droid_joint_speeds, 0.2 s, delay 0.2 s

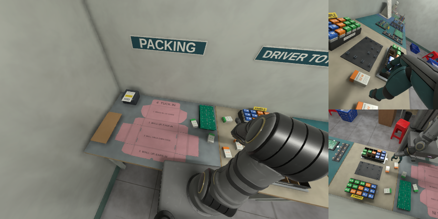R joints 17 5 -14 143 98 -28 -30, 316 -245 140, 28 -4 -96, -21 -98 -2, 32, tips 12 8 105, 12 70 105, 5 36 62. Torso joints 540. Base. Camera 14 167 752, 62 7 -78, 12 -99 0

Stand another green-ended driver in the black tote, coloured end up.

[-0.30, 0.51, 0.37, -0.61, 0.65, -0.61, -0.14, 0.59, 0.000, 0.000, 0.000, 0.000, 0.000, 0.000, 0.000, 0.000, 0.000, 0.000, 0.000, 0.000, 0.00]
